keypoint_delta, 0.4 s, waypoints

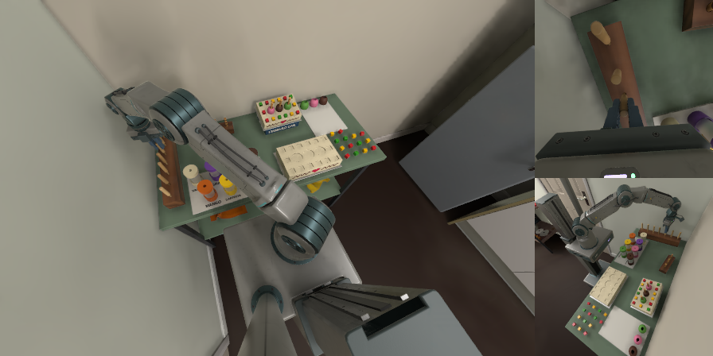R -471 619 499, 1 100 0, 99 -1 16, 13. Base. Camera 733, 0 88 48, 100 0 0

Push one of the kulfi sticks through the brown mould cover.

R503442500505501501496501499 B500500500
